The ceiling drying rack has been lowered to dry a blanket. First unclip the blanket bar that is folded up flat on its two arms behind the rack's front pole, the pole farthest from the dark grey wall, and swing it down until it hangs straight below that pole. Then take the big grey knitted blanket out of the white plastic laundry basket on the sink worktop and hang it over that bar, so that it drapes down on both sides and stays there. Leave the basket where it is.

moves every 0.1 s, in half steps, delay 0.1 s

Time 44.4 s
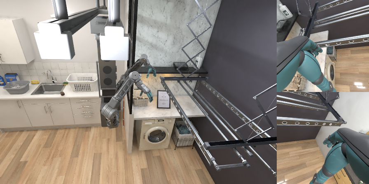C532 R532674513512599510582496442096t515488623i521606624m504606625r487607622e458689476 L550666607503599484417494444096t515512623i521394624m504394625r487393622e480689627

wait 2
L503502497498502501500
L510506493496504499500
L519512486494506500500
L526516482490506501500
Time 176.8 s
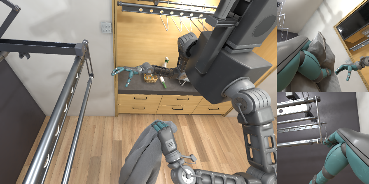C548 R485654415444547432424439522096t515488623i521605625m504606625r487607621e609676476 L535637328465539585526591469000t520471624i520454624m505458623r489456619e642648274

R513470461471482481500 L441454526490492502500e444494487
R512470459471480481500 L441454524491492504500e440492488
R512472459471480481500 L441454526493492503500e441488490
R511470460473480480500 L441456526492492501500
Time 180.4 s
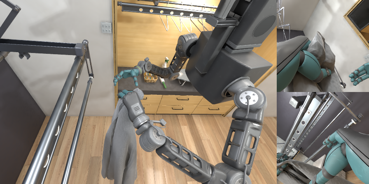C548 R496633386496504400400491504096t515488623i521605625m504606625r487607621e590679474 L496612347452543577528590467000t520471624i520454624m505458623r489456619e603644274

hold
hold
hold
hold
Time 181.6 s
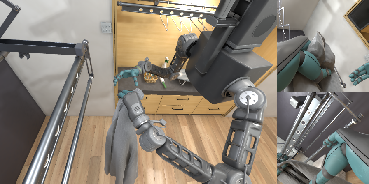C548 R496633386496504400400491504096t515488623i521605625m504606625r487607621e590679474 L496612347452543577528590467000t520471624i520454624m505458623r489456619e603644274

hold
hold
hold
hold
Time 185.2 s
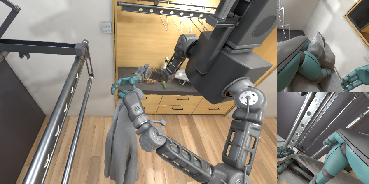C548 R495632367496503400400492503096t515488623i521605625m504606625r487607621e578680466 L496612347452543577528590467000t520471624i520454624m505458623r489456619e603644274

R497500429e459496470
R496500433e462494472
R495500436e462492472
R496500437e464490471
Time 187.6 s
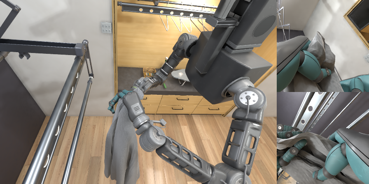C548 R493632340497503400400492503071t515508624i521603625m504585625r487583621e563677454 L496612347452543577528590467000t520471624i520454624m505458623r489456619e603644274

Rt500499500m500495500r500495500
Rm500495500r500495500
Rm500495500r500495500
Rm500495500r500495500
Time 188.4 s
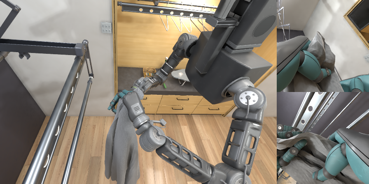C548 R493632340497503400400492503067t515506624i521603625m504573625r487571622e563677454 L496612347452543577528590467000t520471624i520454624m505458623r489456619e603644274

Rt500501500m500495500r500495500
Rm500495500r500495500
Rm500495500r500495500
Rm500495500r500494500
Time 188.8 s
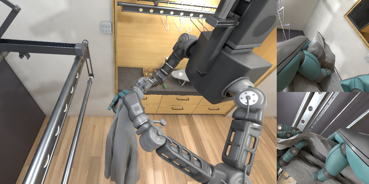C548 R493632340497503400400492503064t515505624i521603625m504567625r487566622e563677454 L496612347452543577528590467000t520471624i520454624m505458623r489456619e603644274

Rm500495500r500494500
Rm500495500r500494499
Rm500494500r500493499
Rm500494500r500493499
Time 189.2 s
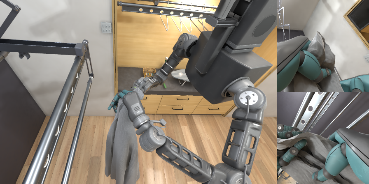C548 R493632340497503400400492503062t515505624i521603625m504561626r487560622e563677454 L496612347452543577528590467000t520471624i520454624m505458623r489456619e603644274

Rm500494499
Rm500494499r501494500
Rm500494500r501494500
Rm500495500r501493499
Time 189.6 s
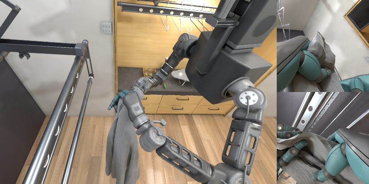C548 R493632340497503400400492503060t515504624i521603625m504555626r487555622e563677454 L496612347452543577528590467000t520471624i520454624m505458623r489456619e603644274

Rm500494499r500494499
Rt501512500i500496501m500497498r499513500
Rt502531496i500485503m500493495r500522499
Rt503547489i499475503m501488492r501518499
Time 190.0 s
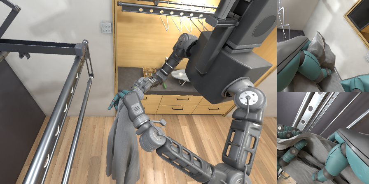C548 R493632340497503400400492503055t515505624i521601626m504550626r487553623e563677454 L496612347452543576528590467000t520471624i520454624m505458623r489456619e603644274

Rt504547485i500475500m502483492r501506499
Rt505541485i500483497r500497500
Rt507549478i500479490r500490500
Rm503479489r500483500
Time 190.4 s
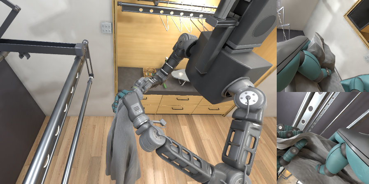C548 R493632340496504400400491503022t514525623i520569628m503554628r487568622e563677454 L496612347452543576528590467000t520471624i520454624m505458623r489456619e603644274

R498496507i500493495e492498512 L502494495
R497492516t507545478i500497499e488496524 L502496489
R495488527r501491496e485494533 L503498480
R494482534i500495499r502490496e487494535 L503500473
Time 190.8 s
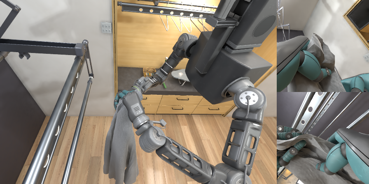C548 R494632342496504400400491503015t514528624i520561622m503555629r487556623e562677457 L496612346452543576528590466000t520471624i520454624m505458623r489456619e603644274

R491474540t506546477i500494498e487494535 L501502470
R491468540t506546476r501492497e484492532 L501502470
R492460535i500494497e480490527 L503504467
R490454531t506546476e478488521 L502508465
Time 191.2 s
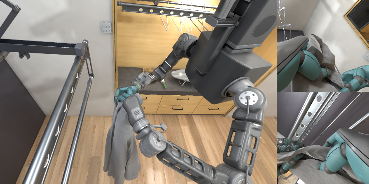C548 R493629348497504400400491503014t515529624i520561623m503556629r487555622e560676462 L496613342452543576528590466000t521470624i520454624m504457624r489456619e604644273

R494452524t505533481r501493497e477488513 L501512468
R494448519e476488505 L500514470
R497446514e474490499 L499518475i497524486
R497444510t505533480i500492497e474488493 L500524477
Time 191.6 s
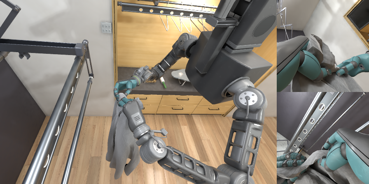C548 R492622352497504400400492503002t516540622i520562623m503553628r487551621e555674464 L497615338452543577528590466000t521469623i521453625m504454625r489456619e606644273

R498440505e474488486 L499526481
R498438505e474488482 L499530485
R500444504r501495498e477490483 L497530493
R500448504e481490488 L498528494
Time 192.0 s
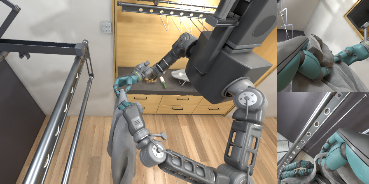C548 R492615351497506400400493503002t516541622i520562623m503553628r487550621e551672462 L497618336452543577527590467000t521467623i521451625m504453626r489455620e608646274

R500454506
L497524493t500460478i496529484r500502499
L498524494
Rt507533480r501495498
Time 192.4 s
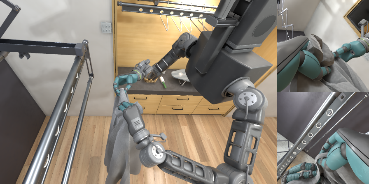C548 R492613350497506400400493503002t514541622i520561622m503553629r488550621e549671460 L497619336452542577526591467001t521466623i522449626m504451626r489455620e608647275

hold
hold
hold
hold
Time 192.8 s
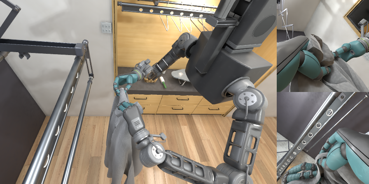C548 R492613350497506400400493503002t514541622i520561622m503554629r488549621e549671460 L497619336452542577526591467001t521465623i521449626m504451627r488455620e608647275

hold
hold
hold
hold
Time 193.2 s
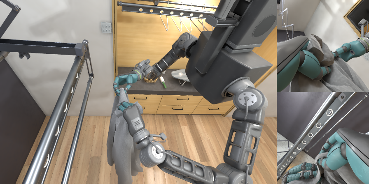C548 R492613350497506400400493503002t514541622i520561622m503554629r488549621e549671460 L497619336452542577526591467001t521465623i521448626m504451627r488455620e608647275

hold
hold
hold
hold
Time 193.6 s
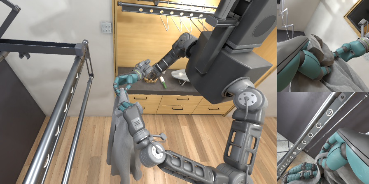C548 R492613350497506400400493503002t514541622i520561622m503554629r488549621e549671460 L497619336452542577526591467001t521465623i521448626m504451627r488455620e608647275

hold
hold
hold
hold
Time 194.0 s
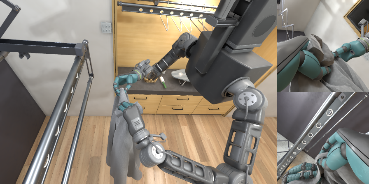C548 R492613350497506400400493503002t514541622i520561622m503554629r488549621e549671460 L497619336452542577526591467001t521465623i521448626m504451627r488455620e608647275

hold
hold
hold
hold
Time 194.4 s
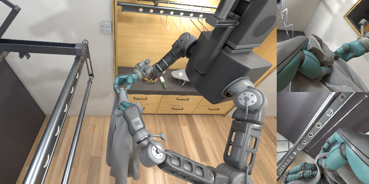C548 R492613350497506400400493503002t514541622i520561622m503554629r488549621e549671460 L497619336452542577526591467001t521465623i521448626m504451627r488455620e608647275

hold
hold
hold
hold
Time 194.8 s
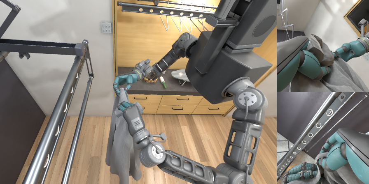C548 R492613350497506400400493503002t514541622i520561622m503554629r488549621e549671460 L497619336452542577526591467001t521465623i521448626m504451627r488455620e608647275

hold
hold
L499494498494500500500
hold
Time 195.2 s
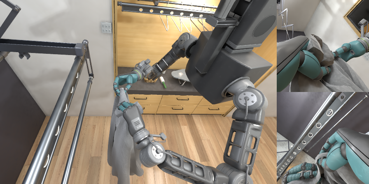C548 R492613350497506400400493503002t514541621i520561622m503554629r488549621e549671460 L497619336452542577526591467001t521465623i521448626m504451627r488455620e608647275

hold
hold
hold
L498510494
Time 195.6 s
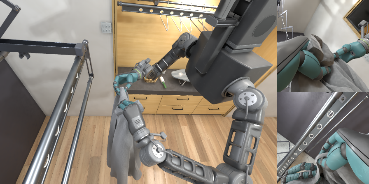C548 R492612351497505400400492503002t514541621i520561622m503554629r488549621e549671460 L497617337451541577524591467000t521465623i521449626m504451627r489455620e607647275

R500476506 L499494498494500500500
hold
hold
hold
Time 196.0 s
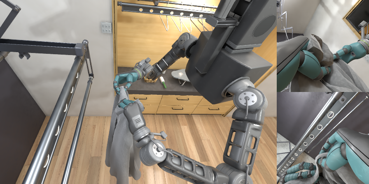C548 R492611351496505400400492503002t514541621i520561622m503554629r488549621e549671460 L497615337451541577523591467000t521465623i521449626m504452626r489455620e607646275

hold
L499506496
L497512497501500497500
Lt498471487i498518491m501506495r499494501
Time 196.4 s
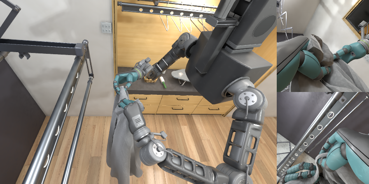C548 R492611351496505400400492503002t514541621i520561622m503554629r488549621e549671460 L497615337451541577523591466000t521465623i521449626m504452626r489455620e607646274

Lt495497498i500494499m500483501r498479503
Lt494519501i500479500m500475500r499468502
Lt494524501i500476499m500474499r500476501
L500504500t496524501i499474498m500483498
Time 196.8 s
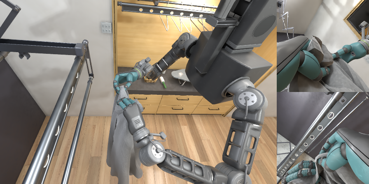C548 R492610351496504400400492503001t514541621i520561622m503554629r488549621e549671460 L497616337451539578523592468016t518469623i521439626m504437627r487435623e607647275

Rt506532481 Lt497515499i499480497m500490499r500492499
Lt499503500i500492499m500496500r500495499
Li500502501
Lt500495501i501506502
